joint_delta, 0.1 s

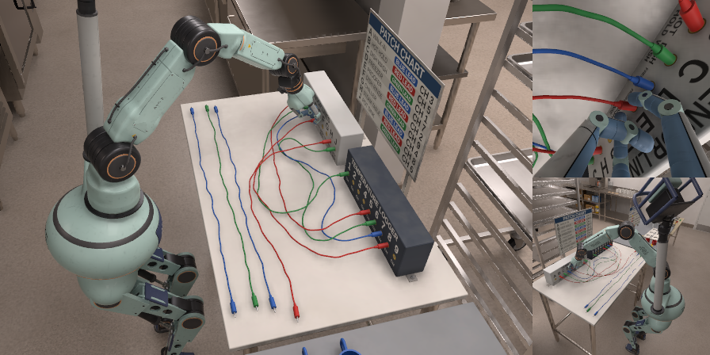R joints -23 33 85 -25 32 40, 608 217 58, 43 0 -90, 90 0 43, 29, tips 0 28 102, 17 9 147, -17 9 147. Torso joints 222. Base. Camera 131 -1050 1037, 18 71 -68, 97 -24 0

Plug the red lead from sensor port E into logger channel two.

R497494506495503510500t500500500i500500500m500500500 B500500500
